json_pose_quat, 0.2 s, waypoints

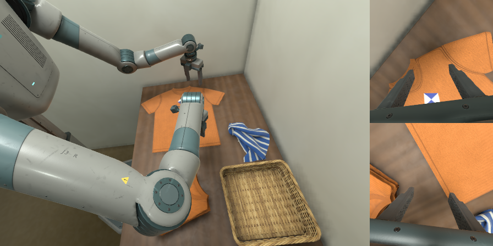R 540 -130 104, 0 0 -100, 77 64 0, 82. L 665 314 91, 6 9 -99, 63 -78 -3, 82. Base. Camera 457 -519 764, 7 61 -79, 96 -27 -12
{"right": {"position": [0.540, -0.130, 0.104], "rotation": [0.002, -0.426, -0.905, 0.001], "gripper": 0.082}, "left": {"position": [0.665, 0.314, 0.091], "rotation": [0.033, -0.942, -0.330, -0.043], "gripper": 0.082}, "base": [0.000, 0.000, 0.000]}

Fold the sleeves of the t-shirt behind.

{"right": {"position": [0.550, -0.121, 0.088], "rotation": [0.001, -0.514, -0.858, -0.001], "gripper": 0.080}, "left": {"position": [0.666, 0.317, 0.078], "rotation": [0.043, -0.913, -0.403, -0.051], "gripper": 0.080}}
